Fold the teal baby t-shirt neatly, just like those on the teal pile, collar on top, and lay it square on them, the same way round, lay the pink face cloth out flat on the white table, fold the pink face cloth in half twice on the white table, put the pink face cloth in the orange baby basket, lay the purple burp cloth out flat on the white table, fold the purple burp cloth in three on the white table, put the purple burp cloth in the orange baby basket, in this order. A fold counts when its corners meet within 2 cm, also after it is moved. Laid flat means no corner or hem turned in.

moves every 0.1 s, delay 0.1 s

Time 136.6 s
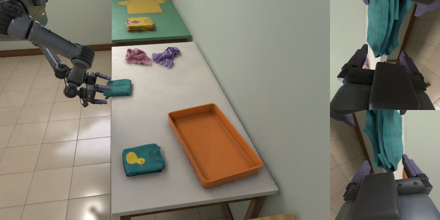C539 R416734573589534532534406505094e403650533 L412735600594534497466594495094e300676649

R505499501e499500502 L505499501
R504499501 L504499501
R502500500
L501500500
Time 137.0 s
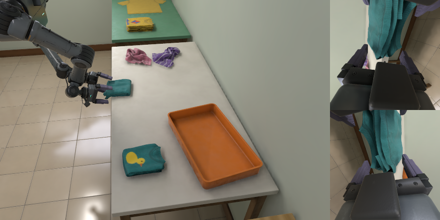C539 R418734574589534532534406505094e403649534 L414734600594534497466594495094e301676649

hold
hold
R502500500 L501500500
R503500501e498502501 L503500501
R505499501e498502501 L506499501
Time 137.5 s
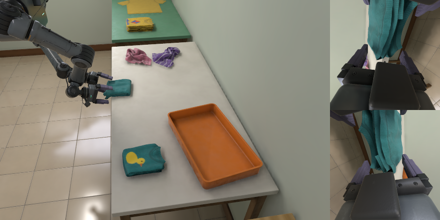C539 R419734573589534532534406505094e403649534 L414734600594534497466594495094e301677648

R505498501e499500502 L506499501
R506497501e501497502 L506498501
R505496501e503496501 L506497501
R504495501e504495499 L504494500
